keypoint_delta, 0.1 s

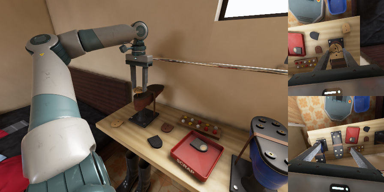R 360 39 209, 0 100 0, -59 0 81, 128. L -25 232 569, 0 100 0, -81 0 59, 57. Base. Head 54 26. Camera 1210, 0 44 90, 100 0 0

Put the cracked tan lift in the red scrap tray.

R500500500 L502493498507499494491499506 B500500500
